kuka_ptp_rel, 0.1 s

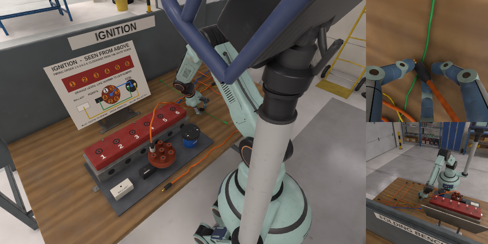R joints 23 39 101 -38 42 -55, 396 -305 860, -21 -41 -89, 40 79 -46, 25, tips 0 -30 147, 14 8 147, -14 8 147. Torso joints 275. Base. Camera -58 472 1621, 43 -58 -69, -80 -60 1

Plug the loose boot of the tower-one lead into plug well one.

PTP_REL {A1 -1.34, A2 0.96, A3 -0.46, A4 -3.21, A5 2.44, A6 3.65}
GRIP(25.1)
